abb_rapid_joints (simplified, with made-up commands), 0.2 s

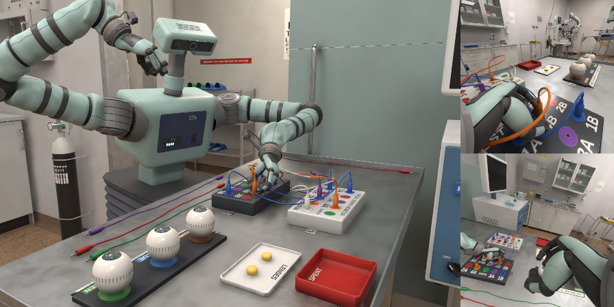R joints 112 113 -47 124 -83 89 -145, 380 -241 1191, 0 50 -87, 100 -1 0, 10, tips 14 23 90, 15 56 91, 5 36 63. L joints 89 53 -75 117 57 -44 116, 502 -49 901, -15 -67 -73, -97 24 -3, 4, tips 16 -27 90, 15 -52 91, 5 -36 59. Torso joints 155. Base. Camera 1107 -706 1194, -71 67 -21, 69 73 0
T_ROB_R: MoveAbsJ [111.8,112.9,-47.0,123.5,-83.2,88.7,-144.8], v10, fine, tool0;
T_ROB_R: g_MoveTo 10.2;
T_ROB_R: Set_thumb [14.1,23.2,90.3];
T_ROB_R: Set_index [14.7,55.6,91.4];
T_ROB_R: Set_middle [5.2,36.4,62.8];
T_ROB_L: MoveAbsJ [88.8,52.9,-75.5,116.9,56.9,-44.3,115.9], v10, fine, tool0;
T_ROB_L: g_MoveTo 4.1;
T_ROB_L: Set_thumb [15.6,-27.3,90.2];
T_ROB_L: Set_index [14.9,-52.2,91.3];
T_ROB_L: Set_middle [5.3,-35.9,59.2];
Set_torso [154.6];
Set_base [0.0,0.0,0.0];

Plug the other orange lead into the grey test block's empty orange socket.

T_ROB_R: MoveAbsJ [111.8,112.9,-47.0,123.6,-83.2,88.7,-144.7], v10, fine, tool0;
T_ROB_R: g_MoveTo 10.1;
T_ROB_R: Set_thumb [14.0,23.2,90.3];
T_ROB_R: Set_index [14.5,55.7,91.7];
T_ROB_R: Set_middle [5.4,36.5,62.5];
T_ROB_L: MoveAbsJ [90.6,55.3,-75.4,117.8,60.1,-43.5,114.3], v100, fine, tool0;
T_ROB_L: g_MoveTo 10.8;
T_ROB_L: Set_thumb [13.5,-22.8,91.0];
T_ROB_L: Set_index [14.2,-55.9,91.9];
T_ROB_L: Set_middle [5.3,-35.8,61.4];
